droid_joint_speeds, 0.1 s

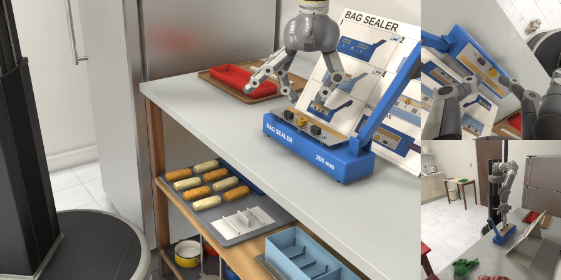R joints -8 80 -52 58 37 77 129, 749 -188 150, 0 0 -100, -99 17 0, 34, tips 0 -30 176, 30 125 157, 0 27 178, -30 125 157. Torso joints 944. Base. Camera 666 -1195 547, -11 88 -46, 99 12 -1

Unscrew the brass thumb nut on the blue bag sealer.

[-0.07, 0.17, -0.01, 0.03, 0.21, -0.14, 0.47, 0.78, 0.000, 0.000, 0.000, 0.000, 0.000, 0.000, 0.000, 0.000, 0.000, 0.000, 0.000, 0.000, 0.000, 0.000, 0.000, 0.00]
